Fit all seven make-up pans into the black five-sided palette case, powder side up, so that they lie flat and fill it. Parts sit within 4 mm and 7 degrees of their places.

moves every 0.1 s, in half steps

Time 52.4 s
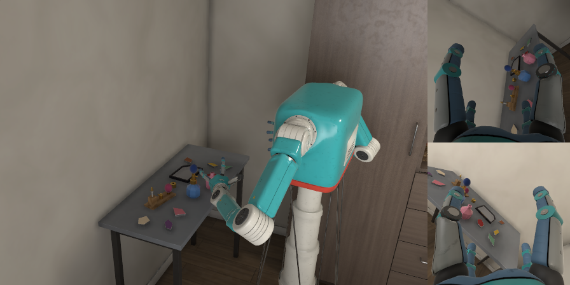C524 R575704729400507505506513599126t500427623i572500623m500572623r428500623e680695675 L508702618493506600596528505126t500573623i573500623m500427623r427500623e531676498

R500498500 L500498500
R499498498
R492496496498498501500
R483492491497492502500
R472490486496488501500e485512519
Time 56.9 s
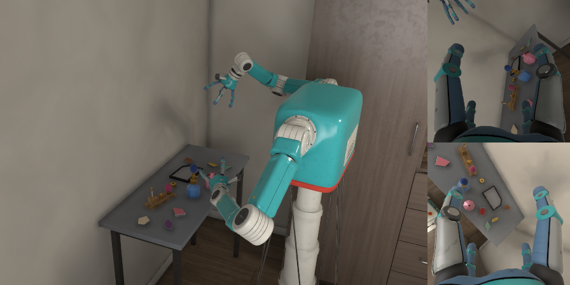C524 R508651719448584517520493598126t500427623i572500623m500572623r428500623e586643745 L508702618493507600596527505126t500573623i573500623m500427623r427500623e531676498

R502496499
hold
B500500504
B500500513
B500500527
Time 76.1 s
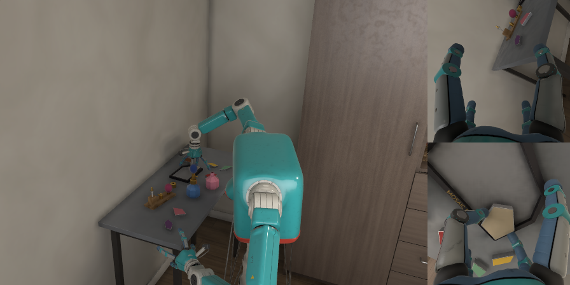C524 R479767757500600501528499596047t500470623i585500617m500530623r415500617e542678756 L468755570451506587584527546126t500573623i573500623m500427623r427500623e535725469

Rt500499500m500501500
Rt500498500m500503500
Rt500497500m500504500
Rt500496500i501500500m500504500r499500500
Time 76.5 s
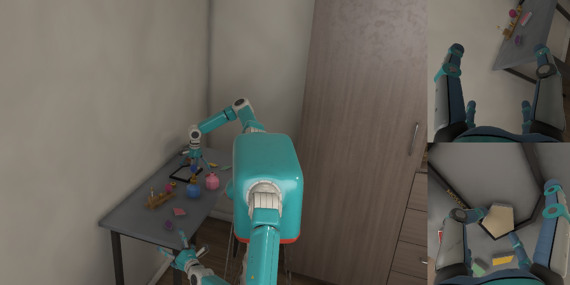C524 R479767757501600501528499596053t500467623i585500617m500533623r415500617e542678755 L468755570451506587584527546126t500573623i573500623m500427623r427500623e535725469

Ri506500496r494500496
Ri508500495r492500495
Ri508500494r492500494
Ri506500495r494500495
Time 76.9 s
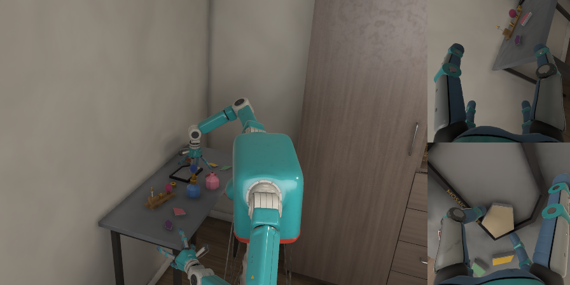C524 R479766757501600501528499596057t500465623i593500611m500535623r407500611e542678755 L468755570451506587584527546126t500573623i573500623m500427623r427500623e535725469

Ri503500497r497500497
Ri503500497r497500497
Ri503500497r497500497
Ri505500495
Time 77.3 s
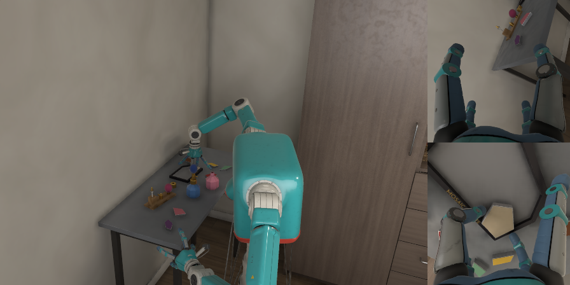C524 R479766757501600501528499596057t500465623i592500612m500536623r408500612e542678755 L468755570451506587584527546126t500573623i573500623m500427623r427500623e535725469

Ri503500497
R503496500
R503486500i503500497
R503476498
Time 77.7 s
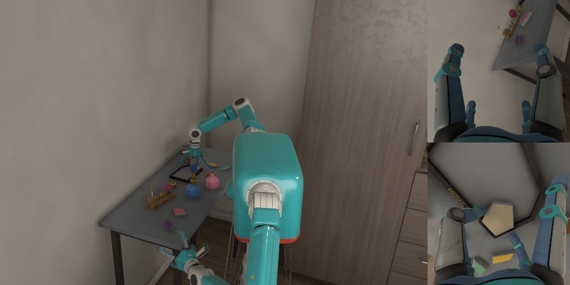C524 R479765757501600501528499596057t500465623i592500612m500536623r408500612e542677755 L468755570451506587584527546126t500573623i573500623m500427623r427500623e535725469

R511468491500492500500
R523470485500480500500i504500496m500499500r495500496
R541484471500464500500t500504499i503500497m500493498r497500497
R556498457497452500500t500502500i504500496m500497500r496500496
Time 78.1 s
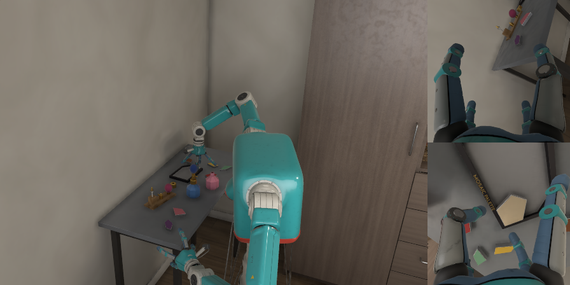C524 R486761752500600501508499600053t500466623i592500612m500533623r407500611e545669754 L468755570451506587584527546126t500573623i573500623m500427623r427500623e535725469

R563504454497446500500t500504499i504500497m500495499r498500498
R563506457500448500500t500500501i502500498m500501501r498500498
R552508463500456500500i502500498r498500498
R542508470499464498500i503500497
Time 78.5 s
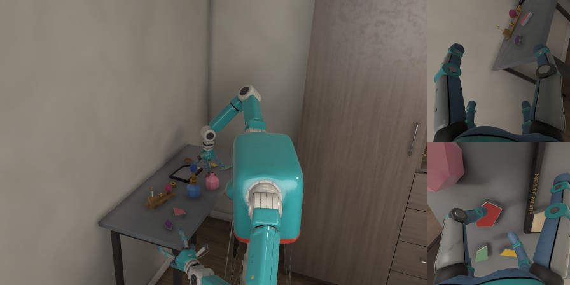C524 R498763743500600501472500596052t500467623i593500611m500532623r408500612e549659751 L468755570451506587584527546126t500573623i573500623m500427623r427500623e535725469

R530508480497476500500m500501500r496500496
R517506487498486501500
R508502494500492500500i501500499
hold
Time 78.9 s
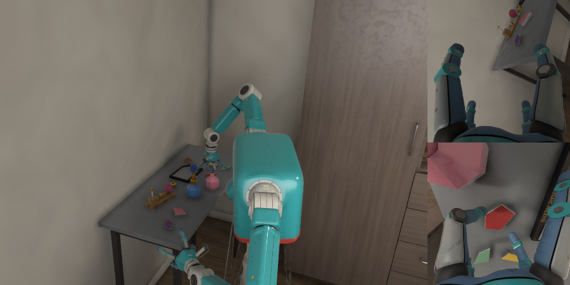C524 R501764741500600500462500593052t500467624i596500608m500533623r408500612e549657751 L468755570451506587584527546126t500573623i573500623m500427623r427500623e535725469

R500498500
hold
hold
hold
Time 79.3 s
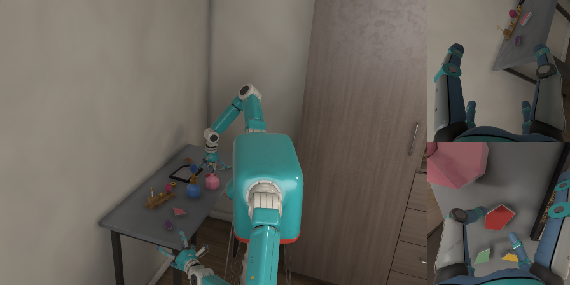C524 R501764741500600500462500593052t500467624i596500608m500533623r408500612e549658751 L468755570451506587584527546126t500573623i573500623m500427623r427500623e535725469

R501510502
R502520503
R502520503
R501516502t500505500m500496500
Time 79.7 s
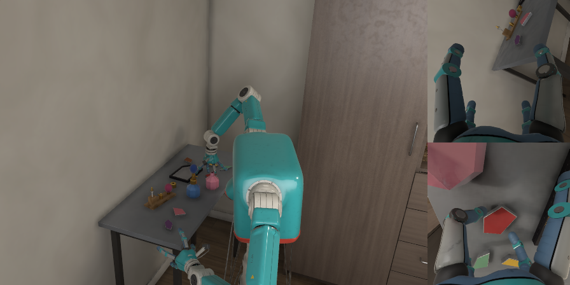C524 R501767741500600500463500593052t500467624i596500608m500533623r408500612e549661752 L468755570451506587584527546126t500573623i573500623m500427623r427500623e535725469

R502512499t500506500m500495500
R502508499t500506500m500495500
Rt500506500m500495500
Rt500506500m500495500
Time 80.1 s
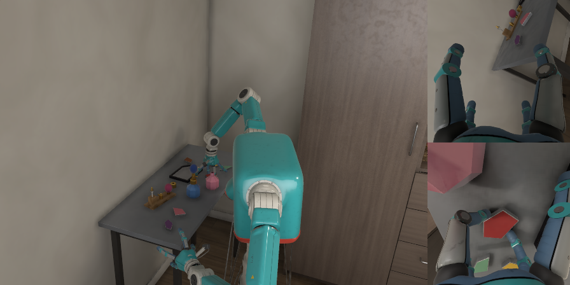C524 R501770741500600500463500593041t500473624i596500608m500528623r408500612e548663753 L468755570451506587584527546126t500573623i573500623m500427623r427500623e535725469

Rt500506500m500495500
Rt500503499m500496499
Rt500505497i497500503m500493497r498500498
Ri496500504r499500500
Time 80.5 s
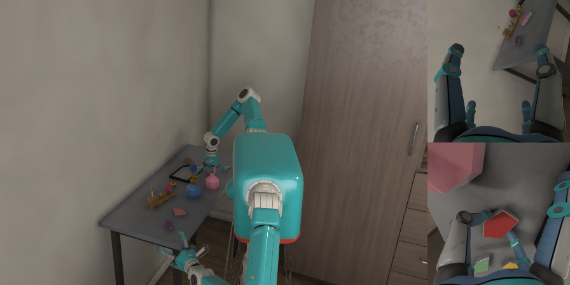C524 R502770741501600500463500593038t500476623i596500609m500527623r408500612e548663753 L468755570451506587584527546126t500573623i573500623m500427623r427500623e535725469

Rt500507498i495500504m500491497r501500501
Ri495500504
R500492500
R500480500t500506498i495500503r502500501
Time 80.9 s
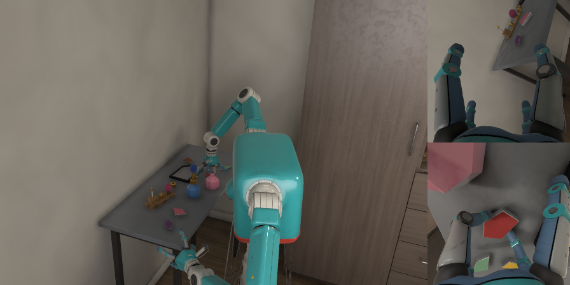C524 R501769741501600500463500593037t500476624i590500613m500527623r409500613e548662753 L468755570451506587584527546126t500573623i573500623m500427623r427500623e535725469

R497474500500492500500
R490476500500480500500i496500503
R483480501500466500500i497500502r503500502
R476484501500452500500r505500503
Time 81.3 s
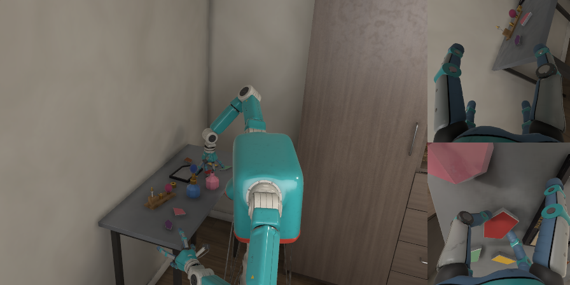C524 R499765741500600500450500586037t500476624i586500616m500527623r411500614e549660752 L468755570451506587584527546126t500573623i573500623m500427623r427500623e535725469

R473488501500444500500
R470490500500440500500
R468490502500436500500
R468490502500436500500
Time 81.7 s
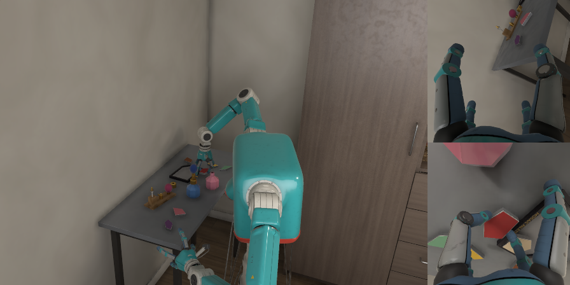C524 R492763742501600500414500550037t500476624i584500617m500527623r415500617e547664753 L468755570451506587584527546126t500573623i573500623m500427623r427500623e535725469

R468490502500436500500
R470490500500436500500
R470490500500436500500
R468490502500436500500
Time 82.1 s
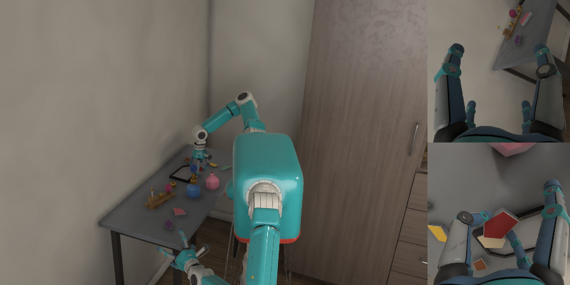C524 R485761742500600500400500505037t500476624i584500617m500527623r415500617e545669754 L468755570451506587584527546126t500573623i573500623m500427623r427500623e535725469

R470492500500436500500
R470494500500436500500
R470496500500436500500e482524503
R469496499498436501500e478522501
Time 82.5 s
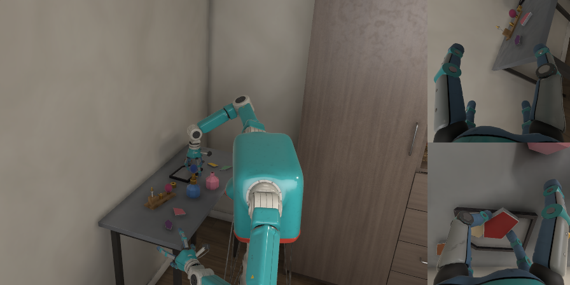C524 R478760742500600500410500457037t500476624i584500617m500527623r415500617e542675755 L468755570451506587584527546126t500573623i573500623m500427623r427500623e535725469

R467496500498436501500
R470498500500436500500
R470498500500436500500
R470498500500436500500
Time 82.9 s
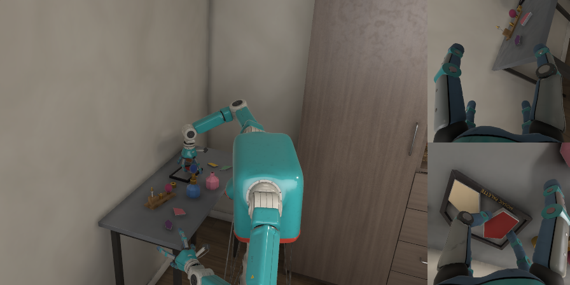C524 R471760742501600499440499420037t500476624i584500617m500527623r415500617e538680755 L468755570451506587584527546126t500573623i573500623m500427623r427500623e535725469

R468498502501436502500
R468498502501436502500
R470498500500436500500
R470500500500436500500
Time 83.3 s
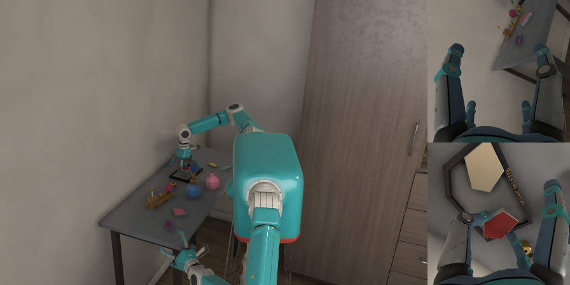C524 R464760742500600499484499401037t500476624i584500617m500527623r415500617e533686755 L468755570451506587584527546126t500573623i573500623m500427623r427500623e535725469

R470502500498436501500
R473504501498440501500
R476504501501448502500
R482504499501458502500
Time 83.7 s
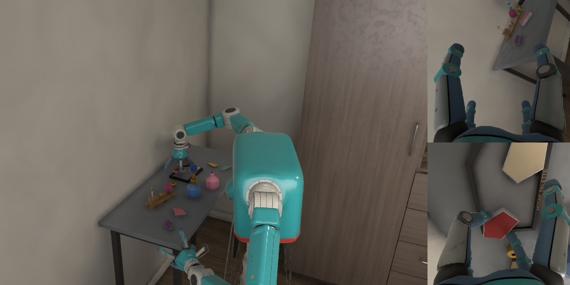C524 R458762743500600499526499403037t500476624i584500617m500527623r415500617e528690753 L468755570451506587584527546126t500573623i573500623m500427623r427500623e535725469

R486502498500468500500
R490502500500478500500
R496500501500488500500
hold
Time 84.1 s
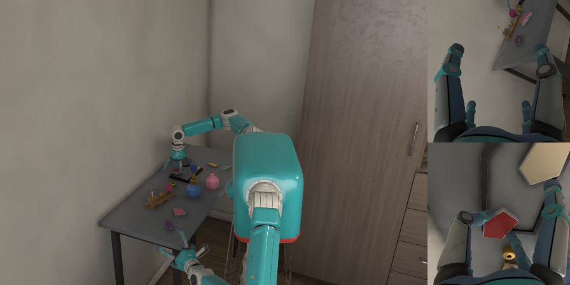C524 R456763743500600499539499408037t500476624i584500617m500527623r415500617e526692753 L468755570451506587584527546126t500573623i573500623m500427623r427500623e535725469

R500498500
hold
hold
R504506499501498502500
R508516501501496502500
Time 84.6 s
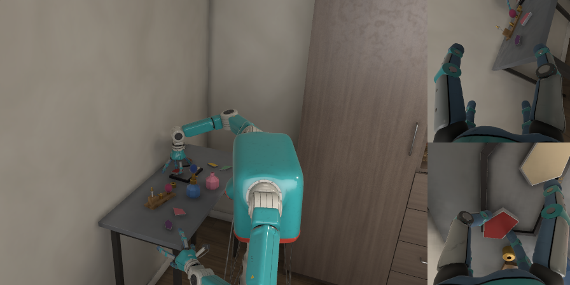C524 R457764742500600499540499408037t500476624i584500617m500527623r415500617e526692753 L468755570451506587584527546126t500573623i573500623m500427623r427500623e535725469

R508516501
R503510500
R496504498
R493500498t500504498m500494498
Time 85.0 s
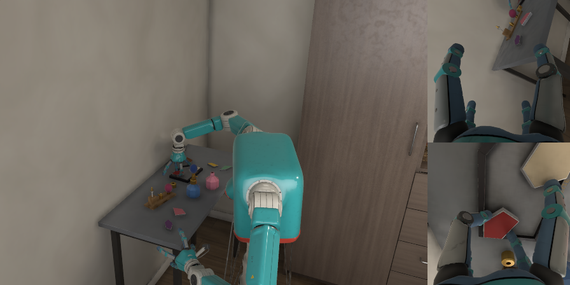C524 R457766742500600499541499409037t500476624i584500617m500527623r415500617e526694752 L468755570451506587584527546126t500573623i573500623m500427623r427500623e535725469

Rt500501500m500498500
R499496498t500499500m500501500
Rt500498500m500502500
Rt500497500m500503500
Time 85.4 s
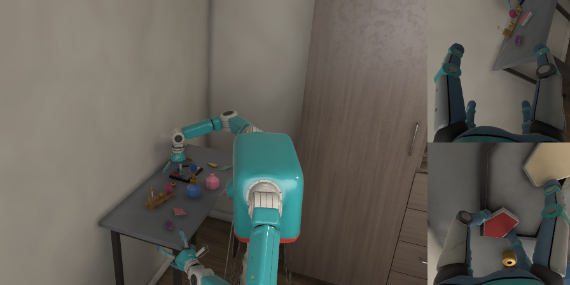C524 R456766742500600499541499409040t500475624i584500617m500528624r415500617e525694752 L468755570451506587584527546126t500573623i573500623m500427623r427500623e535725469

Rt500496500m500504500
Rt500495500i504500498m500502500r496500498
Rt500497499i508500495m500500499r493500495
Ri509500494r492500494
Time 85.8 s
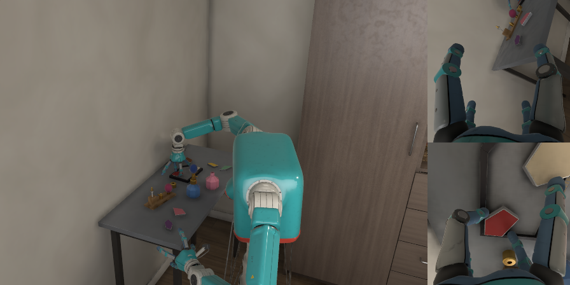C524 R456766742500600499541499409047t500470624i590500614m500530623r411500614e525694752 L468755570451506587584527546126t500573623i573500623m500427623r427500623e535725469

Rm500499500r493500494
Ri504500497r494500496
Ri503500497
Ri503500497r498500498
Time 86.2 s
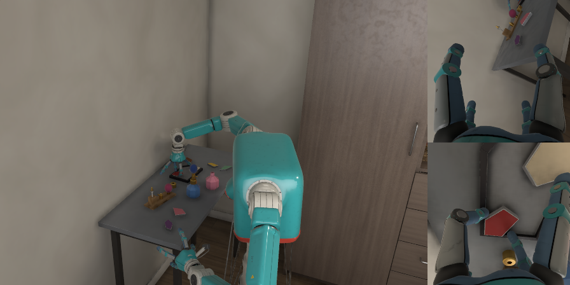C524 R456766742500600499541499409047t500470623i594500611m500530623r404500609e525694752 L468755570451506587584527546126t500573623i573500623m500427623r427500623e535725469

hold
hold
R500486500i501500499r499500499
R502472499r499500500
